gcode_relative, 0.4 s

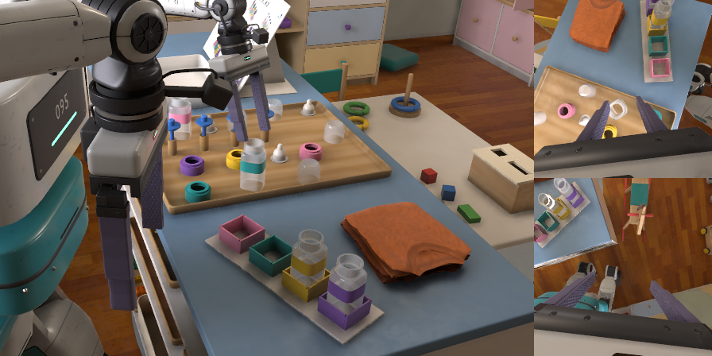R 301 -219 323, 0 0 -100, 0 -100 0, 128. L 384 420 160, 25 -19 -95, -60 -80 0, 61. Base. Camera 452 -757 760, -2 85 -52, 100 6 5

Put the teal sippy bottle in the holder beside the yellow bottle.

T2 G91 G1 X-13.1 Y30.9 Z0.3 A0.5 B0.5 C0.4 S60.9
